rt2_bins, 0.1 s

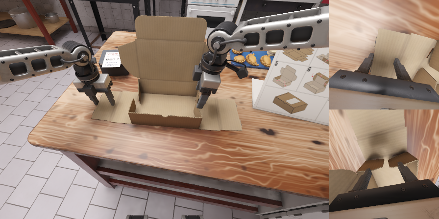R 484 -122 84, 4 8 -100, -99 10 -3, 75. L 513 238 19, 0 -8 -100, -9 -99 8, 57. Base. Head 0 52. Camera 112 2 473, 62 0 -78, 0 -100 0

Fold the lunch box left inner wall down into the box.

0 128 128 128 128 128 128 74 128 127 134 120 129 127 126 128 128 128 128 128
